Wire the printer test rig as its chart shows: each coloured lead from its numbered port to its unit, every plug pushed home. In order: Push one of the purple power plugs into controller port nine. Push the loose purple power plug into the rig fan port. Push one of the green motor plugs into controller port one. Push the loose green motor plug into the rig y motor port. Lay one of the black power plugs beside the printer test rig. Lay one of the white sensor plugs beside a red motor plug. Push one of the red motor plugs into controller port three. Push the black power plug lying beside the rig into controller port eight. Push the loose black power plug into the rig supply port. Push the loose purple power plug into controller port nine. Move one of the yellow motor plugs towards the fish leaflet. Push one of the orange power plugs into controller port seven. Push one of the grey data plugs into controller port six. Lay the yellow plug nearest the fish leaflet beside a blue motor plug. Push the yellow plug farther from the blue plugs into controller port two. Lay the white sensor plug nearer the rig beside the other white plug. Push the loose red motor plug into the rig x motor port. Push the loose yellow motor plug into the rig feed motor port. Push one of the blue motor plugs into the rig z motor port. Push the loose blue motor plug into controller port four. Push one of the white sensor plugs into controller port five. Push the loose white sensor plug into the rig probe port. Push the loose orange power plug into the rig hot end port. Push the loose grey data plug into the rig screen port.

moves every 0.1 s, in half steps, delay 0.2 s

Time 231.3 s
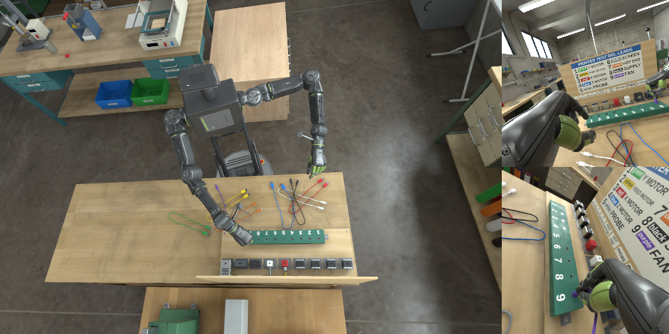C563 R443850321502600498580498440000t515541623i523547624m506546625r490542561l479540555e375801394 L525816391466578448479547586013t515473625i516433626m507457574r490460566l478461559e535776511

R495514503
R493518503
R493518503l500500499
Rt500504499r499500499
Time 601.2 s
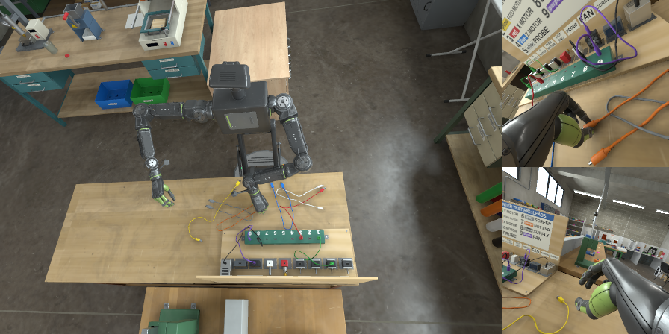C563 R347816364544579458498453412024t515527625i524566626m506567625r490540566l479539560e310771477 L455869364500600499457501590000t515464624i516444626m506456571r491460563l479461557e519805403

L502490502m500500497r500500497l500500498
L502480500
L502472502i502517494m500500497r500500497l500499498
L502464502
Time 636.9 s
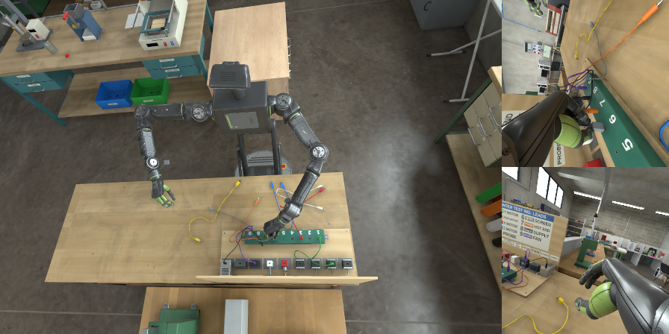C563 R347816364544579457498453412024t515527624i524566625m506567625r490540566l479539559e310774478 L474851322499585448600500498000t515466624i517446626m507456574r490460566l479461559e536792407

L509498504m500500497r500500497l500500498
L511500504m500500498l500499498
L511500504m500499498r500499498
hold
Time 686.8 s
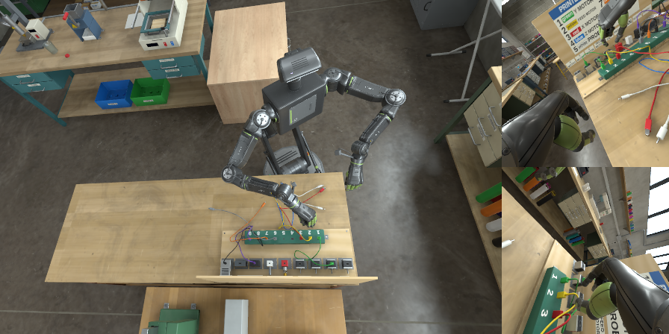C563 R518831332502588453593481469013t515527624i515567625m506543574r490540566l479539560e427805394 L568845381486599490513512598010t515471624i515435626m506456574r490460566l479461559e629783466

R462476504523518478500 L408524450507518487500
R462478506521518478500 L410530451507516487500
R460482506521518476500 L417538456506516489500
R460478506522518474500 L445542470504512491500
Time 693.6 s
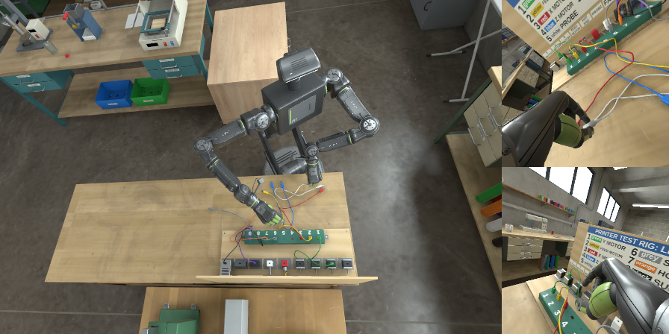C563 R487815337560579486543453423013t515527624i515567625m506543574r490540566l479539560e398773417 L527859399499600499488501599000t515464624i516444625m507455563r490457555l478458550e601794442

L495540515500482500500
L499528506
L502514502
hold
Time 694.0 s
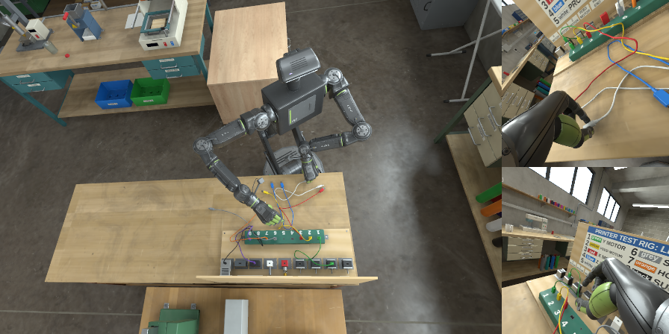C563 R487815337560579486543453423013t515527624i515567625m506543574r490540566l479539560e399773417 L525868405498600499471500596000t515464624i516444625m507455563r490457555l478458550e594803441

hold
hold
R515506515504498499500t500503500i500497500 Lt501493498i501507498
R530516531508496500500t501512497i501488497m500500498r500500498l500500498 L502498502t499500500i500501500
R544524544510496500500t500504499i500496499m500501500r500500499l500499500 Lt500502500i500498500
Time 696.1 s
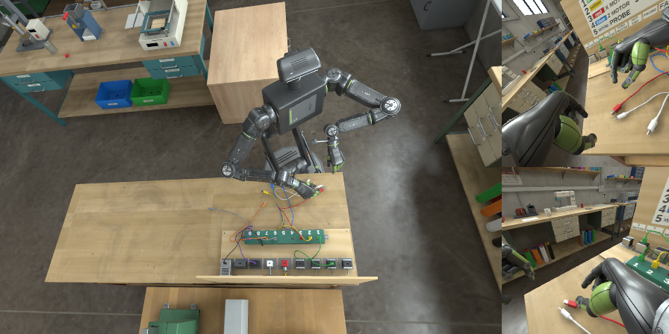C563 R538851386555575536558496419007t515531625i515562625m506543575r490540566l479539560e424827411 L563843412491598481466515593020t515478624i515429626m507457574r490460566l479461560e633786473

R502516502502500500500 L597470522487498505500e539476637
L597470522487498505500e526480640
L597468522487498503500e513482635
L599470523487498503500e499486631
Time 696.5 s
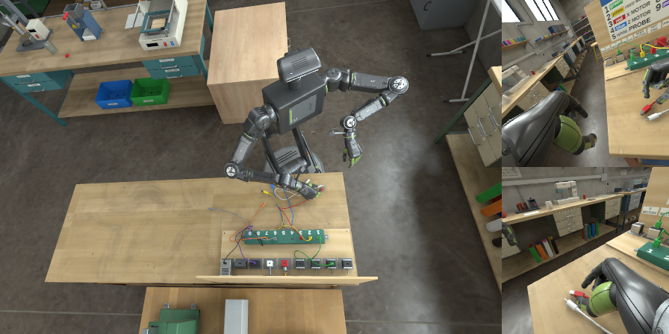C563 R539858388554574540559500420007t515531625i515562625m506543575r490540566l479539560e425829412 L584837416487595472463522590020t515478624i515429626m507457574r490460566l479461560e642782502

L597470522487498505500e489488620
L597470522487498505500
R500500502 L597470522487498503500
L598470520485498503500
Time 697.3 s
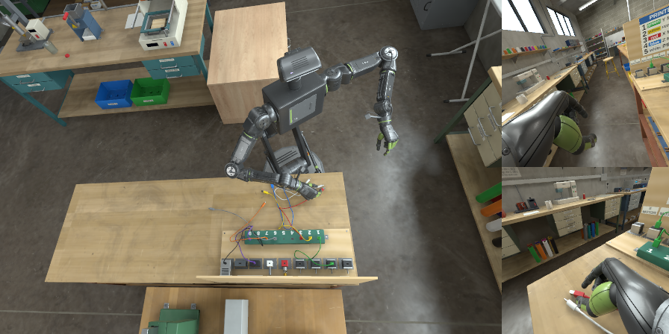C563 R539858388554575539559500419007t515531625i515562625m506543575r490540566l479539560e425829412 L626824424483587453459537583020t515478624i515429626m507457574r490460566l479461560e635779543

L572476517487500501500
L564478515489500502500
L558480514491500502500
L554480513492500500500
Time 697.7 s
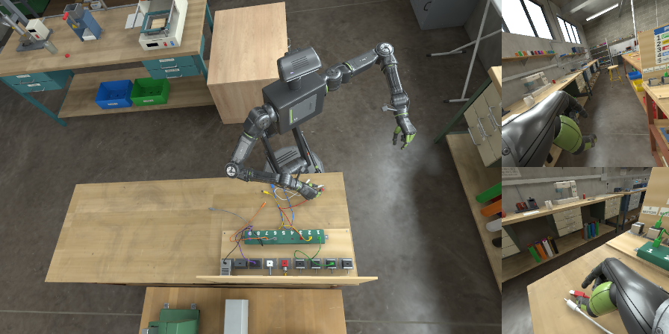C563 R539858388554575539559500419007t515531625i515562625m506543575r490540566l479539560e425829412 L642819427481582446458543580020t515478624i515429626m507457574r490460566l479461560e633779547

L539484510494500501500
L517492506
hold
hold
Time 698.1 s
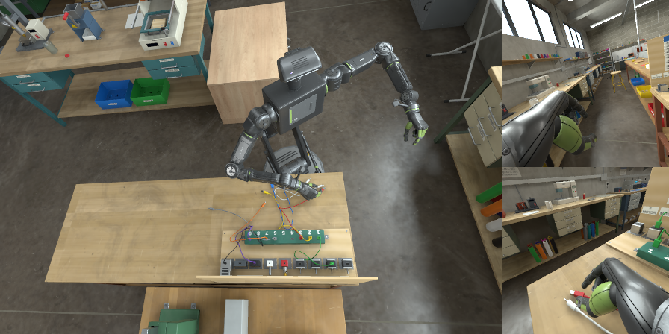C563 R540858388554575539559500419007t515531625i515562625m506543575r490540566l479539560e426829412 L655816430480578441457547577020t515478624i515429626m507457574r490460566l479461560e632779548

hold
hold
hold
R494498499 L494496499
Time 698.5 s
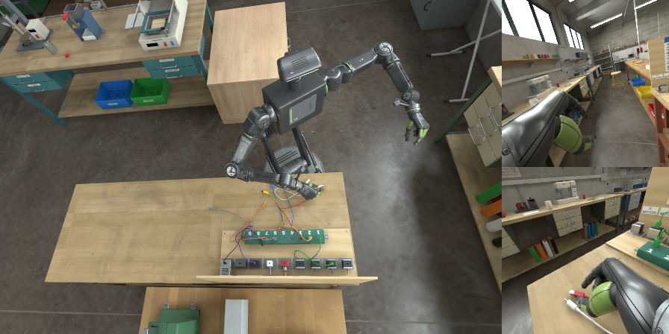C563 R539858388554575539559500419007t515531625i515562625m506543575r490540566l479539560e426829412 L655816430480579441457547577020t515478624i515429626m507457574r490460566l479461560e632779548

L492496498
R494498499
hold
hold
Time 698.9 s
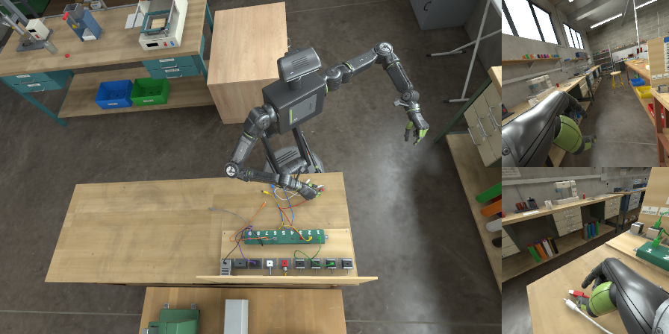C563 R539858388554575539559500419007t515531625i515562625m506543575r490540566l479539560e425829412 L654816429480579442457547577020t515478624i515429626m507457574r490460566l479461560e632779548

R516516499
R531534498
R524538501
R508532500500502498500
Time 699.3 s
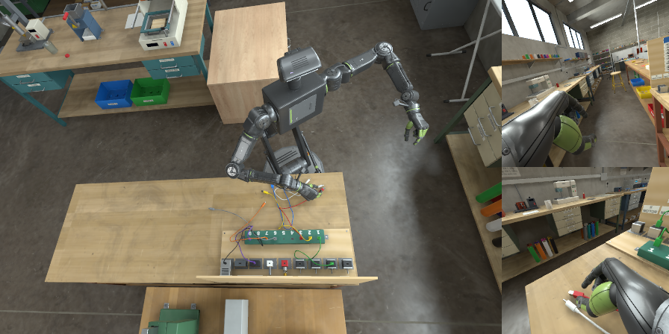C563 R541861387554575539559500419007t515531625i515562625m506543575r490540566l479539560e426830412 L654816430480579441457547577020t515478624i515429626m507457574r490460566l479461560e632779548

R498526502
R496518501
R498508502
hold
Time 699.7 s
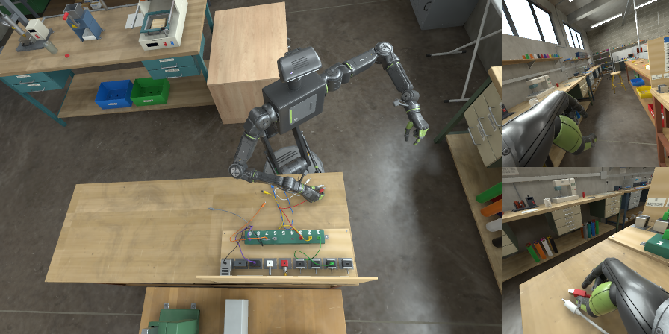C563 R544868387555574539559500419007t515531625i515562625m506543575r490540566l479539560e430834413 L654816430480579441457547577020t515478624i515429626m507457574r490460566l479461560e632779548

R498500502
hold
Rt499506500i500495500
R498502500
Rt500506500i501495500
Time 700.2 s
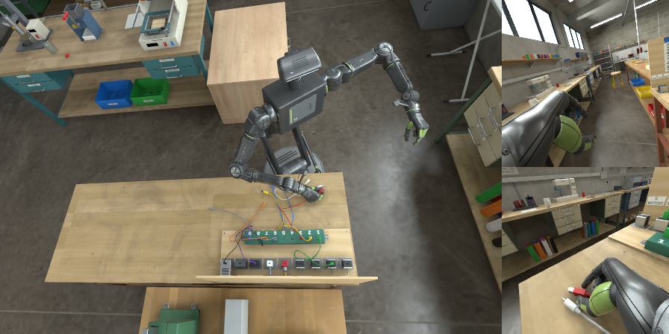C563 R544868387555574539559500419007t516531625i515562625m506543575r490540566l479539560e430834414 L654816430480579441457547577020t515478624i515429626m507457574r490460566l479461560e632779548

Rt499502499i501496500
Rt499508498i501493498m500500499l500500499
Rt500514495i502487495m500500497r500500497l501500497
R498502502t500519493i503484493
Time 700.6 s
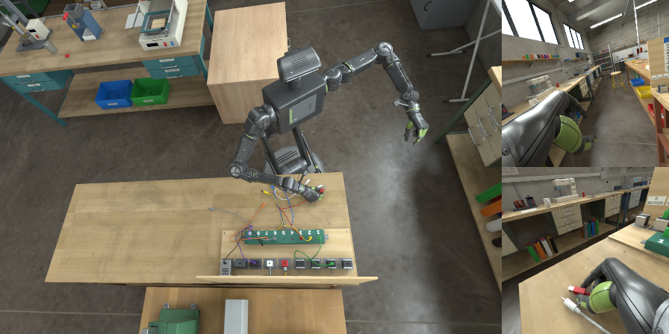C563 R544868387555574539559500419002t517534625i516558626m506543575r490540566l479539560e430834414 L654816430480579441457547577020t515478624i515429626m507457574r490460566l479461560e632779548

Rt500519493m500500497r500500497l501501497
Ri503484493m500500497r500500497l501500498
Ri502483493m500500497l500500498
Rm500500497r500500497l500500498
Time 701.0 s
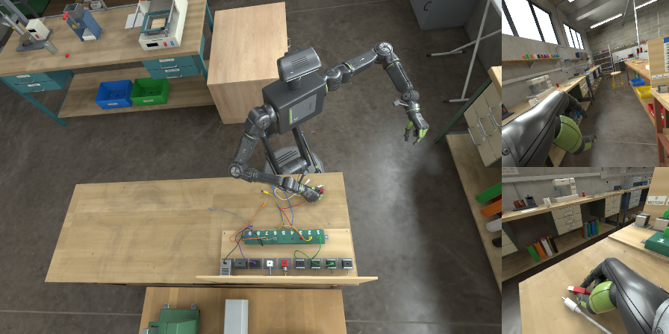C563 R543869387555574539559500419000t517536624i518557625m506544570r490540562l479540556e430834414 L654816430480579441457547577020t515478624i515429626m507457574r490460566l479461560e632779548

R498496500
R498490500m500500497r500501497l500501498
R498482498500500500500t500515495i501486495m500500497l500501498
R498474500t501510497i500491497m500500497r499501498l500501498
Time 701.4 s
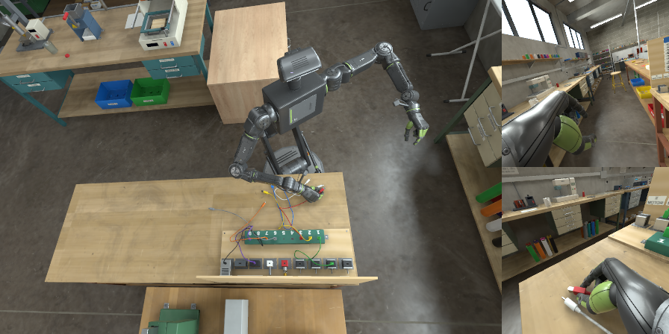C563 R543868387554574539559500419000t516536624i517557625m506544567r491540559l479540553e430834414 L654816430480579441457547577020t515478624i515429626m507457574r490460566l479461560e632779548

R498464502t501508498i500492498m500501497r499501498
R498462502t502508498l500501499
R498474502i501491497m500501499r500502499
Rr500501500
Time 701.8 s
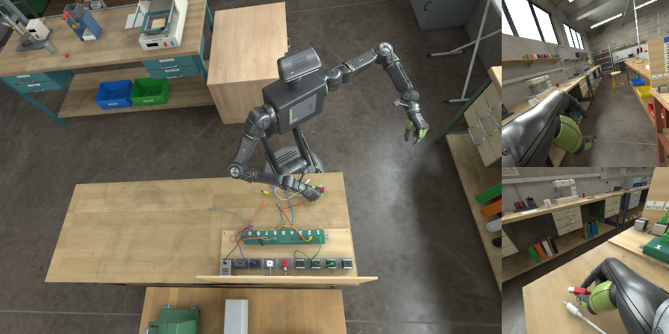C563 R544862387554574539559500419001t515536625i516558626m506545563r490542556l478541551e430832412 L654816430480579441457547577020t515478624i515429626m507457574r490460566l479461560e632779548

hold
hold
R517492497495502505500t501511497i502490497
R538484494489504514500
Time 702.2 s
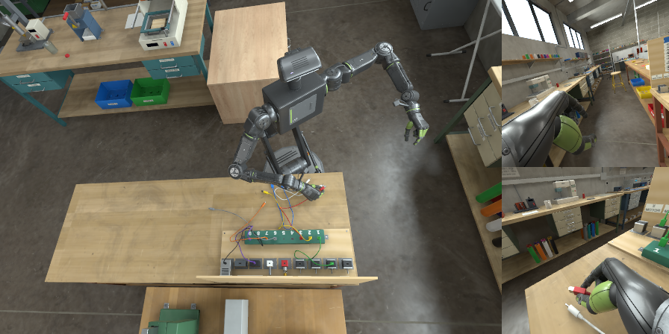C563 R544861387554574539559500419001t516535625i516558626m507545563r490543556l478542551e430832412 L654816430480579441457547577020t515478624i515429626m507457574r490460566l479461560e632779548

R564476489483506521500t501513496i502488496
R581470482479508524500t501512496r500501499
R587466475478510526500t501514495i502485494
R584466468478510528500t502516494i503483493
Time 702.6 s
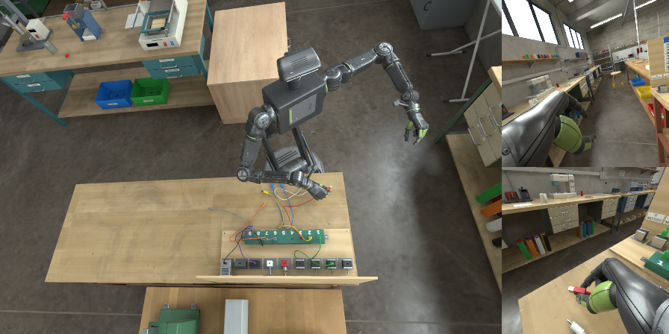C563 R556857384545585528555499417001t516536625i516558626m507545563r490543556l478542551e447837407 L654816430480579441457547577020t515478624i515429626m507457574r490460566l479461560e632779548

R578468457477510530500t502519493i503481492
R572470448479512530500t503521492i504480492m500500499
R568472441480512528500t503523490i504478490e613446466
R561474441480510527500
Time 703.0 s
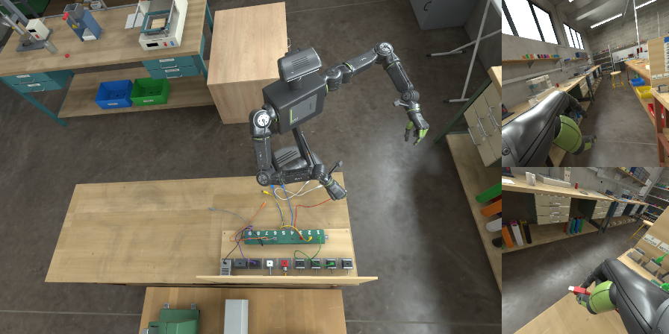C563 R571851376529595513550497413000t516536625i516557625m507545563r490543556l478542551e468834400 L654816430480579441457547577020t515478624i515429626m507457574r490460566l479461560e632779548

R547478451483508523500t503522491i498477489
R534484464488506518500t506522491
R516492483494504509500
Rt506519493i503481492
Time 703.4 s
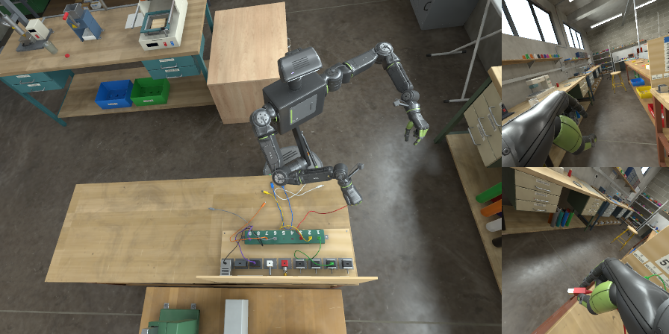C563 R583847364511599500544495411000t514537624i517557626m507545562r490543556l478542551e490823395 L654816430480579441457547577020t515478624i515429626m507457574r490460566l479461560e632779549

R496498501498500500500t503517494i502483493
Rt501510497i500490496
Ri499489496
Rt501511497i501490497
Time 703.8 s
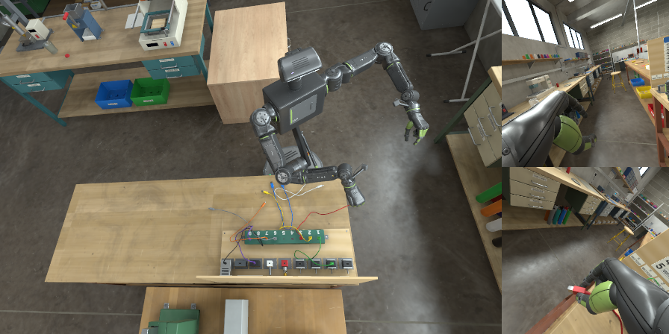C563 R584846362508600497544494410000t518536624i516557625m507545562r490543556l478542551e495820395 L654816430480579441457547577020t515478624i515429626m507457574r490460566l479461560e632779549

hold
hold
hold
hold
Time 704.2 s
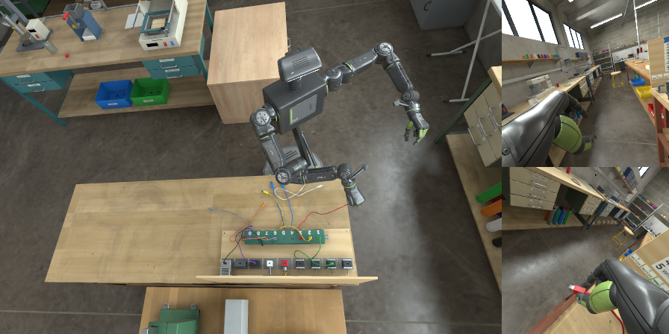C563 R584846362508600497544494410000t518536625i516558626m507545562r490543556l478542551e495820395 L654816430480579441457547577020t515478624i515429626m507457574r490460566l479461560e632779549

Ri502488496
hold
R496494491499498506500
R495490476495496513500
R494488470490494520500
R494488470486492526500
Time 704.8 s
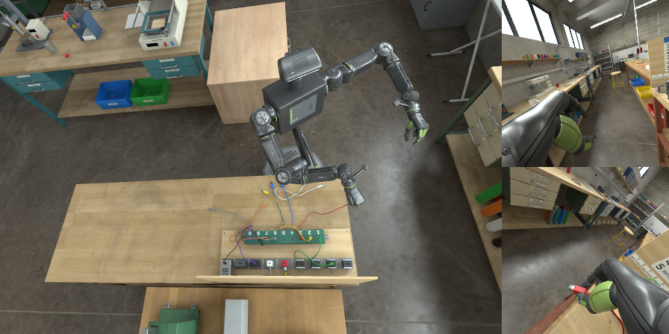C563 R584846361505600497545495411001t518536625i516558626m507545562r490543556l478542551e496818394 L654816430480579441457547577020t515478624i515429626m507457574r490460566l479461560e632779549

R494488470484492529500t500510497
R494488470484492529500
R492490470484490529500
R492490470481490531500
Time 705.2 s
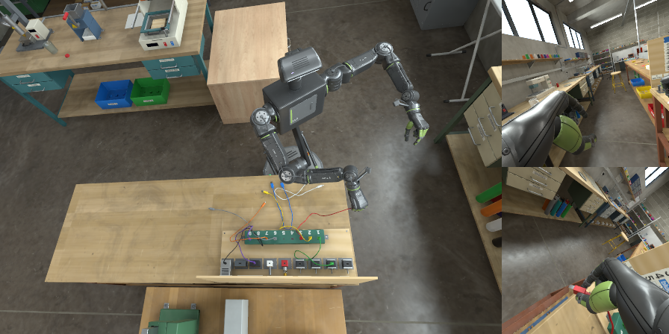C563 R583844354486598486551495414001t518536625i516558626m507545562r490543556l478542551e502811393 L654816430480579441457547577020t515478624i515429626m507457574r490460566l479461560e632779549

R492490470481490531500t500512496i502487495
R494488472482490529500t500510497i502488496
R492488472483492523500
R492490472486494518500i502489496
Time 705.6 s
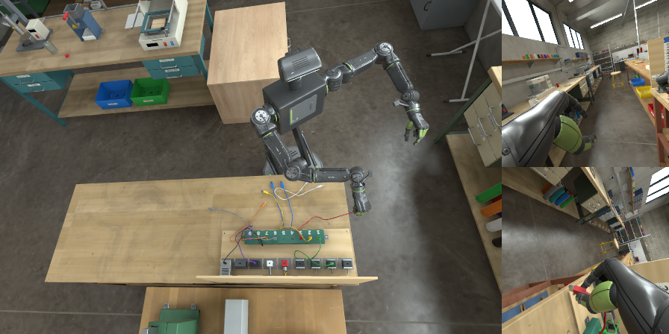C563 R581842347468591474557497418001t517536625i516558626m507545562r490543556l478542551e506807393 L654816430480579441457547577020t515478624i515429626m507457574r490460566l479461560e632779549

R492492478492496511500
R496494491495498503500
hold
R496498501500500500500
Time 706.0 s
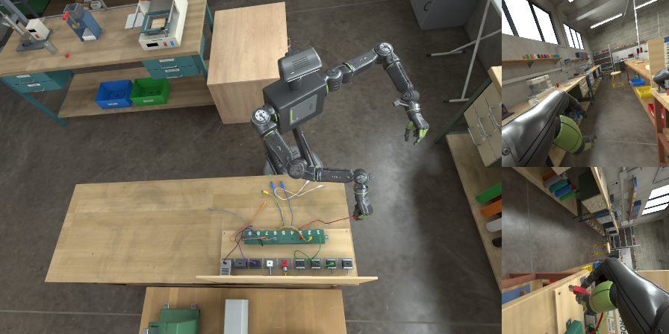C563 R579840341457583464561497421001t517535625i516557626m507545562r490543556l478542551e509803394 L654816430480579441457547577020t515478624i515429626m507457574r490460566l479461560e632779549

R496498501
hold
hold
hold
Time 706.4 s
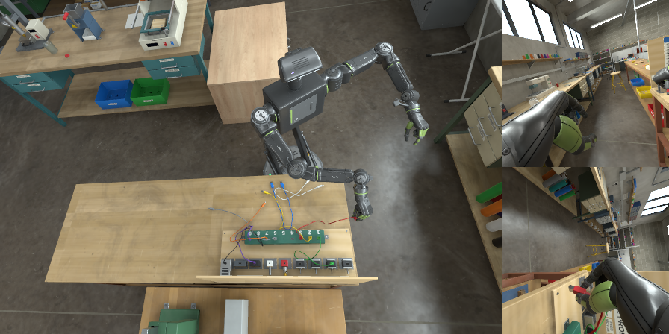C563 R579840341457583463561497421001t517535625i516557626m507545562r490543556l478542551e509803394 L654816430480579441457547577020t515478624i515429626m507457574r490460566l479461560e632779549

R494498501 B500501501
R488498500t499511497 B501502501
R484498499 B502503502
R482498498500502500500 B503504503
R478498497 B503505504
R472498496500502500500e480500488 B504507504
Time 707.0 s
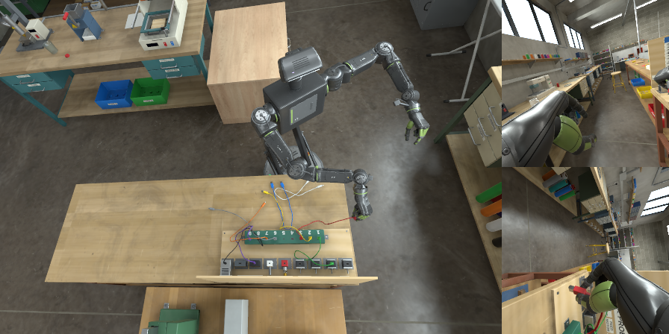C563 R579840341457583463561497421001t517535625i516557626m507545562r490543556l478542551e509804393 L655816430480579441457547577020t515478624i515429626m507457574r490460566l479461560e633779549

R468498497e474502486 B504508505
R466496497500502500500e474504486 B505508506
R462496496500504500500e472506488 B505509507
R457496493500504500500e468506487 B506510507
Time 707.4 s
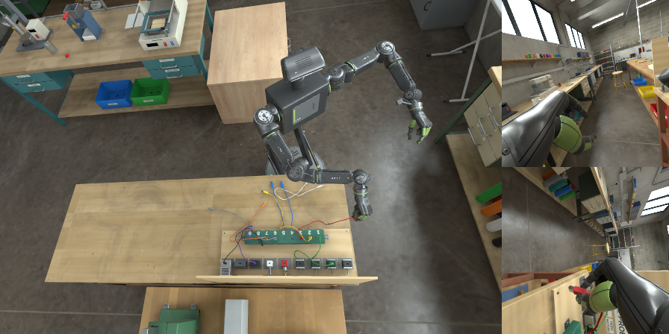C563 R579840341457583463562497421001t516535625i516557626m507545562r490543556l478542551e508805390 L660816432481579441456547576020t515478624i515429626m507457574r490460566l479461560e636779551

R455498493500504500500e466506487 B506511508
R452500494 B507512508
R450498494500504500500 B507513509
R448498493500504500500 B507513509
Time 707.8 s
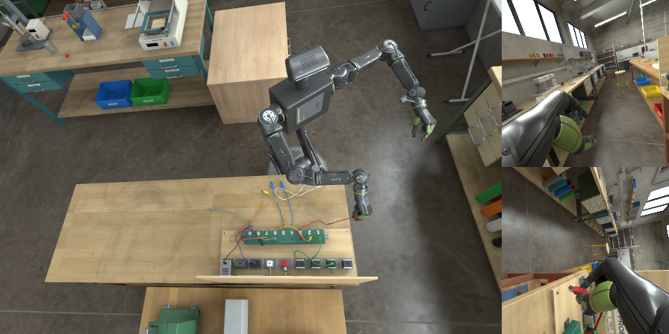C563 R579840341457583463561496421001t516535625i516557626m507545562r490543556l478542551e508806387 L665816435482579441454547576020t515478624i515429626m507457574r490460566l479461560e639779553

R446498493500504500500 B508514510
R442498492500504500500 B508514510
R442498492502504500500 B508514510
R442498492502504500500 B508515510
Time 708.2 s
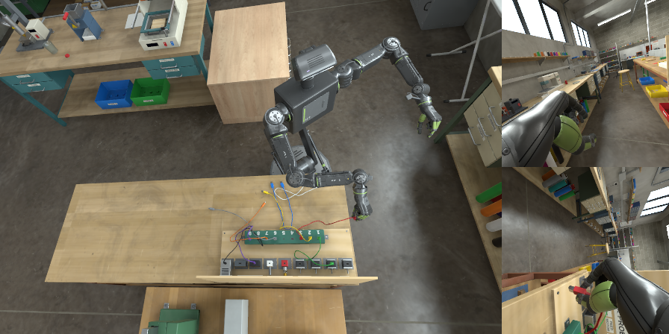C563 R579840341457583463561496421001t516535625i516557626m507545562r490543556l478542551e508808384 L673816439484579440452547574020t515478624i515429626m507457574r490460566l479461560e643779557

R440496492500504500500 B508515510
R440498492500506502500 B508515510
R440498492e453496490 B509515511
R442498492500504500500 B509515511
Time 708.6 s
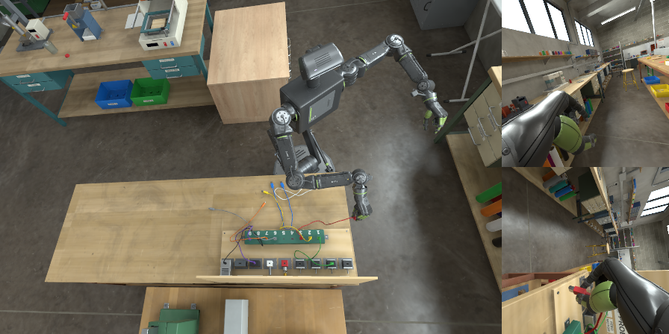C563 R579840341457583463561496421001t516535625i516557626m507545562r490543556l478542551e507810381 L683816445486579440450547573020t515478624i515429626m507457574r490460566l479461560e650779562

R445496491500504500500 B508514510
R444498493500506500500 B508514509
R442498492 B508514509
R446500493500504500500 B507514510
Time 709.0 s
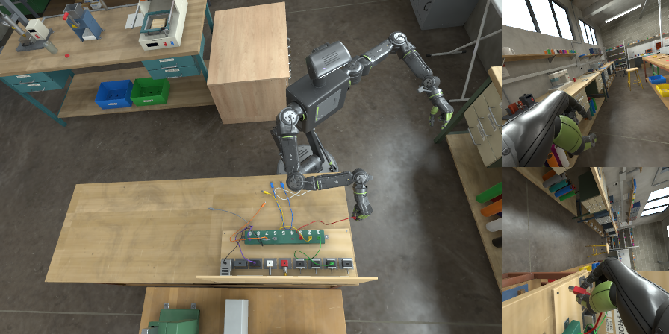C563 R579840341457582463561497421001t516535625i516557626m507545562r490543556l478542551e508809380 L691816450487579439447547571020t515478624i515429626m507457574r490460566l479461560e654779565

R451498492500504500500 B507513509
R452496494500504500500 B507512508
R455498493 B506511508
R457500493502504500500 B506510508
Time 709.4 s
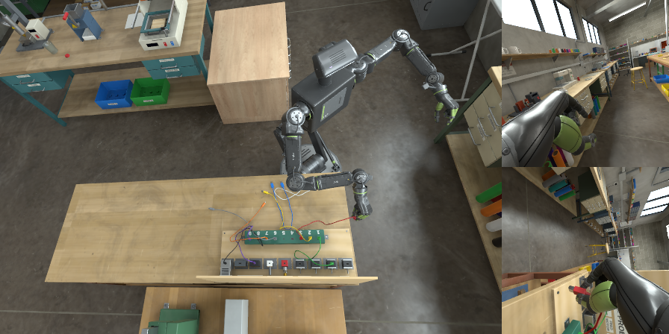C563 R579840341457582463561496421001t516535625i516557626m507545562r490543556l478542551e507809379 L699816456489578439445547570020t515478624i515429626m507457574r490460566l479461560e659779570

R460498496 B506510507
R464498495500502500500 B505509506
R470498496500502500500 B504508505
R472498496500502500500 B504507505
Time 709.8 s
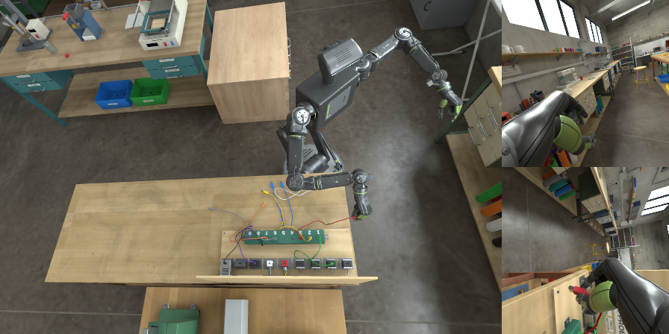C563 R579840341457583464561497421001t516535625i516557626m507545562r490543556l478542551e508809379 L704815459491579439444547568020t515478624i515429626m507457574r490460566l479461560e662779572

R474498497500502500500 B503506504
R480498498e486490499 B502504503
R484498499 B502503502
R490498498
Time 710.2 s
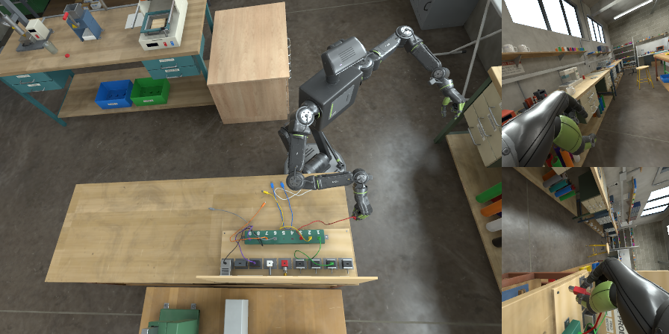C563 R579840341457583464561497421001t516535625i516557626m507545562r490543556l478542551e507807380 L709816462491579439443547568020t515478624i515429626m507457574r490460566l479461560e664779575

R494500499 B501501501
R498498498
R496498499500502500500 B501501501
R490498500 B502502502
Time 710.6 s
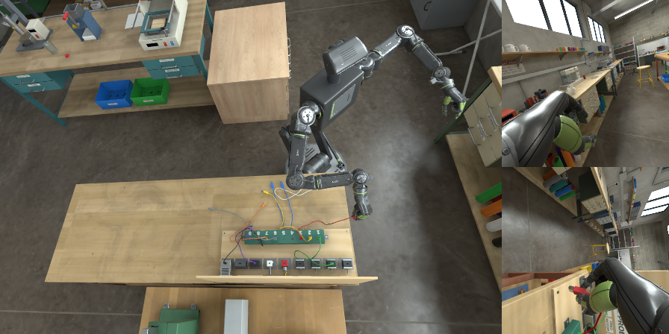C563 R579840341457583463561497421001t516535625i516557626m507545562r490543556l478542551e507807380 L710816463492579439443547567020t515478624i515429626m507457574r490460566l479461560e665779575

R484498499t501512496 B503503503
R480498500 B504504503
R477500501500502500500 B505505504
R471498500 B505506505
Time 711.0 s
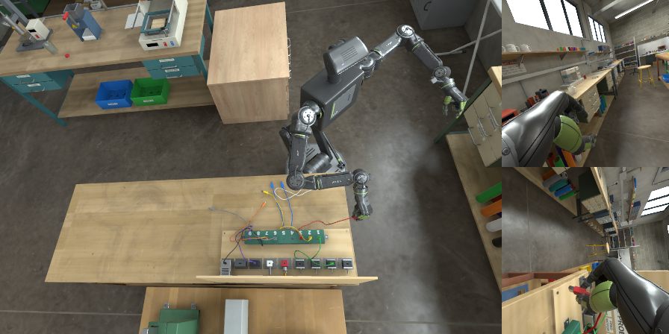C563 R579840341457583464561497421001t516535625i516557626m507545562r490543556l478542551e508806379 L711816464492579439442547567020t515478624i515429626m507457574r490460566l479461560e666779576

R467498499500502500500 B506507506
R463496501500502500500 L498498502 B507508506
R461498500500504500500 B508508506
R459498500 B508509507
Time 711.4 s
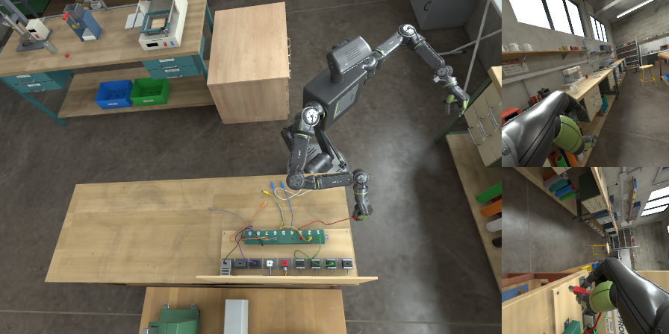C563 R579840341457583464561497421001t516536625i516557626m507545562r490543556l478542551e508805379 L715816466493579439441547566020t515478624i515429626m507457574r490460566l479461560e668779577

R455498499500504500500 B509510508
R453498500 B510510509
R451498500500504500500 B510510509
R447498499500504500500 B510511509
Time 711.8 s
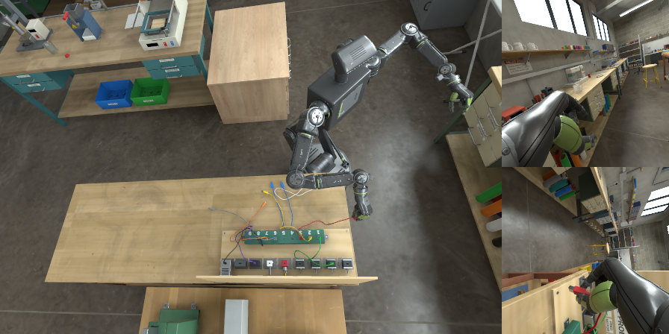C563 R579840341457583464561497421001t516536625i516557626m507545562r490543556l478542551e508803380 L721816469494579438440547565020t515478624i515429626m507457574r490460566l479461560e671779579

R445498499500504500500 B511512510
R445498501500504500500 B511512510
R445498501500504500500 B511512510
R443498500500504500500 B511512510
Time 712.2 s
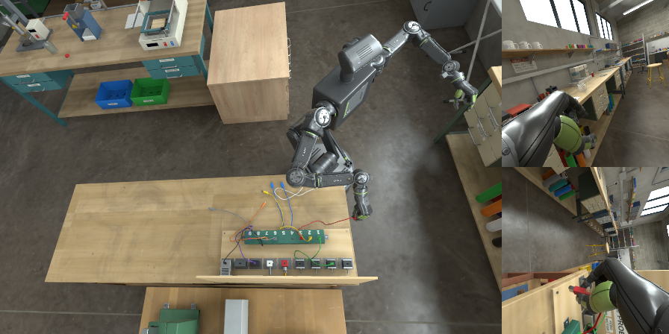C563 R579840341457583463561497421001t516536625i516557626m507545562r490543556l478542551e508797381 L729816474496579438438547563020t515478624i515429626m507457574r490460566l479461560e677779583

R441498500500504500500 B512513511
R441498500500504500500 B512513511
R443498498500504500500 B512513511
R445498499500504500500 B511512510
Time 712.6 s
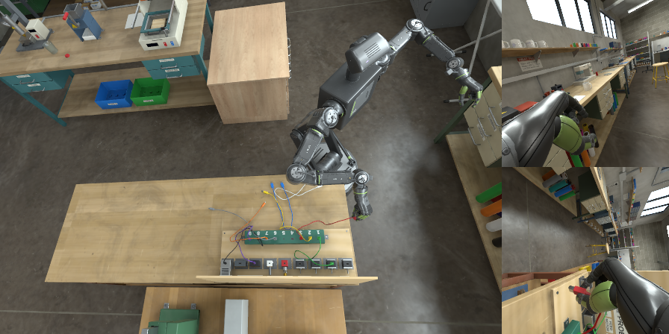C563 R579840341457583463561497421001t516536625i516557626m507545562r490543556l478542551e508792383 L735816478498579438436547561020t515478624i515429626m507457574r490460566l479461560e680779585

R445498501500504500500 B511512510
R445498501500504500500 B511512510
R445498501500504500500 B511511510
R449498500502504500500 B510511509
